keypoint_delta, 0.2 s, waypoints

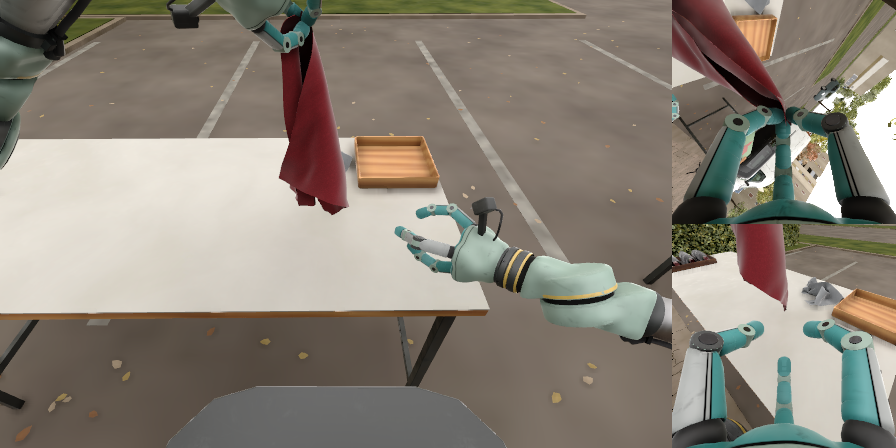R 135 396 375, -68 25 69, 70 49 52, 52, tips 0 -34 146, 29 17 146, -29 17 146. L -44 104 480, 39 53 75, -69 -37 62, 0, tips 0 10 145, 7 -5 144, -4 -4 144. Base. Head 0 45. Camera 1397, 0 71 71, 100 0 0

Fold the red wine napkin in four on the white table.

R500500500497498498503502502t500500500i500500500m500500500 L502499499496504498490500504t500493496i491506494m508506494 B500500500 E500500
